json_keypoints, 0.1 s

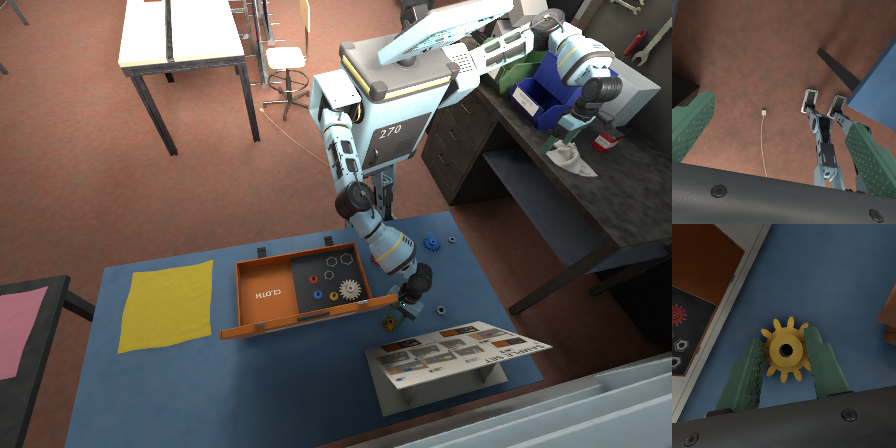R 620 -340 26, 18 -44 -88, -92 -39 0, 34. L 440 406 378, 0 0 -100, 0 -100 0, 110. Base. Camera 790 -706 1041, -49 32 -81, 48 88 5
{"right": {"points": [598.5, -286.9, 131.2, 645.1, -329.3, 25.6, 595.3, -350.2, 25.8]}, "left": {"points": [439.9, 405.8, 497.7, 440.1, 340.9, 377.7, 440.2, 470.9, 377.8]}, "base": [0.0, 0.0, 0.000]}

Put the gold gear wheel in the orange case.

{"right": {"points": [598.4, -286.8, 131.3, 636.0, -333.0, 25.7, 604.5, -346.2, 25.8]}, "left": {"points": [440.2, 405.7, 497.7, 440.3, 340.8, 377.6, 440.4, 470.8, 377.7]}, "base": [0.0, -0.1, 0.000]}
